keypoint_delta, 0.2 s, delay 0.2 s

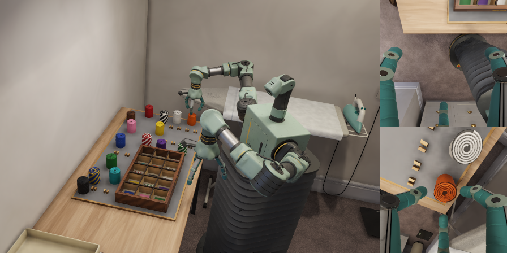R 128 1092 1886, 0 100 0, 24 0 97, 64, tips 0 -40 147, 35 20 146, -35 20 147. L 142 888 1058, 0 100 0, -33 0 95, 142, tips 0 82 147, 71 -41 147, -71 -41 147. Base. Camera 2014, 6 54 84, 99 -10 0

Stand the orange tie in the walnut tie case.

R502503504499501496501501505t500499500i500500500m500500500 L500500500 B500500500
